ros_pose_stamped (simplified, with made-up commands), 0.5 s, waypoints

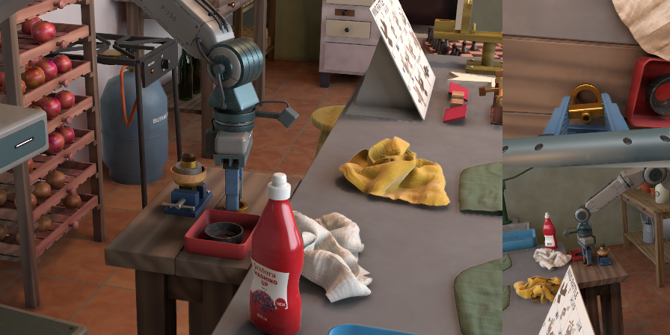R 691 -4 25, 1 0 -100, 28 -96 1, 40. Camera 1193 -1163 565, -35 86 -36, 92 38 2
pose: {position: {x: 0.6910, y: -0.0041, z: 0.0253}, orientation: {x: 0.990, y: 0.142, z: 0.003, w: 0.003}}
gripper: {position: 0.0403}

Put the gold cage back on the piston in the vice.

pose: {position: {x: 0.6846, y: -0.0047, z: 0.0753}, orientation: {x: 0.980, y: 0.199, z: 0.003, w: 0.002}}
gripper: {position: 0.0302}
